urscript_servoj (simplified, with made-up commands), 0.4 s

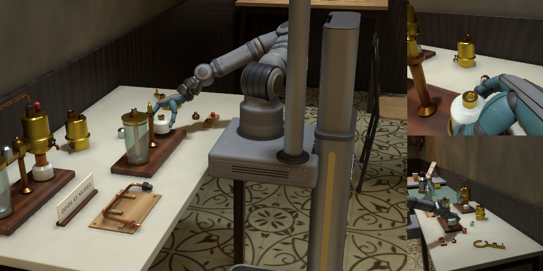R joints 109 70 76 136 -48 18 10, 396 -31 63, 2 65 -76, 100 -4 0, 49, tips 14 9 104, 20 70 105, 5 70 105. Torso joints 520. Base. Camera -231 1491 733, 28 -87 -40, -96 -29 -3
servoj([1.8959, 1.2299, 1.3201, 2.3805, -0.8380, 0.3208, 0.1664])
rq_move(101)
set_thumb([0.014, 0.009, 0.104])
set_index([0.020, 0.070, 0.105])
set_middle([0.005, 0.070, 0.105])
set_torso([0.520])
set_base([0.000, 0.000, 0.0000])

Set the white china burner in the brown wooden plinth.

servoj([1.8749, 1.2462, 1.2630, 2.3793, -0.8657, 0.2750, 0.1443])
rq_move(149)
set_thumb([0.016, 0.027, 0.102])
set_index([0.019, 0.059, 0.105])
set_middle([0.005, 0.063, 0.104])
